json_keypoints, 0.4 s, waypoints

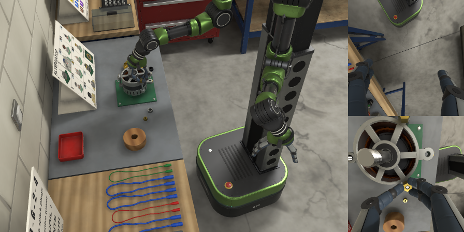R 518 -210 139, -5 1 -100, -99 14 5, 7, tips 0 -12 144, 12 11 147, -12 12 145. L 199 481 256, 0 0 -100, -81 59 0, 126, tips 0 75 145, 12 -74 147, -12 -74 147. Base. Camera 798 1129 1439, -20 -62 -76, -94 34 -3
{"right": {"points": [524.3, -211.1, 258.9, 531.7, -212.2, 138.4, 505.3, -208.5, 139.7], "thumb": [0.0, -12.2, 143.9], "index": [11.5, 11.3, 146.7], "middle": [-11.5, 12.1, 145.4]}, "left": {"points": [199.1, 480.9, 376.3, 140.2, 523.8, 256.2, 258.2, 437.7, 256.4], "thumb": [0.0, 75.2, 145.4], "index": [11.5, -74.1, 146.5], "middle": [-11.5, -74.1, 146.5]}, "base": [0.0, 0.0, 0.000]}

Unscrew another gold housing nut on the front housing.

{"right": {"points": [524.4, -211.1, 261.6, 533.6, -212.3, 141.0, 504.0, -208.2, 142.4], "thumb": [0.0, -14.3, 144.0], "index": [11.5, 13.4, 146.7], "middle": [-11.5, 14.4, 145.8]}, "left": {"points": [198.7, 482.2, 375.9, 139.8, 524.4, 255.5, 258.0, 438.6, 256.2]}, "base": [0.3, -0.2, 0.000]}
